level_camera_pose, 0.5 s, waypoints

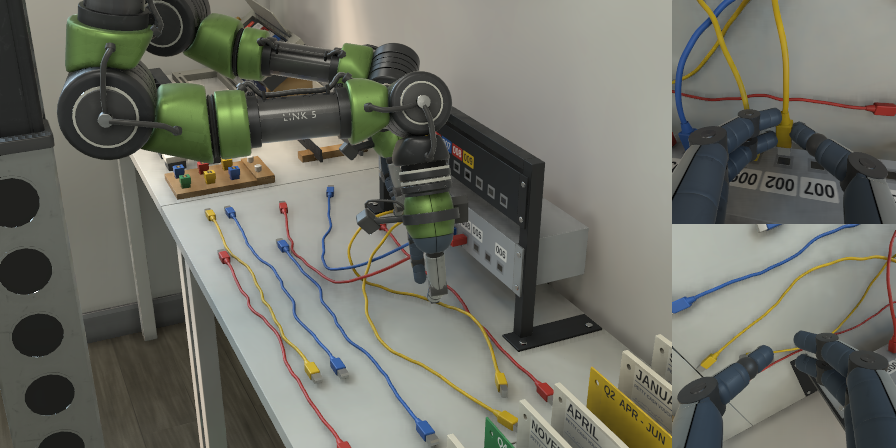R 104 576 1017, 7 95 30, -10 -29 95, 18, tips 0 -18 146, 12 17 147, -12 17 147. L 89 629 1368, 16 98 -10, -29 14 95, 7, tips 0 13 144, 12 -10 146, -12 -12 146. Base. Camera 1527, -1 43 90, 100 3 0
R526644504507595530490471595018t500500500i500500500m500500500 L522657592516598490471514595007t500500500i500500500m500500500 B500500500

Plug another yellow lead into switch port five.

Rm500501500 L527657594518598490472515595000t500485493i500513495m500513495
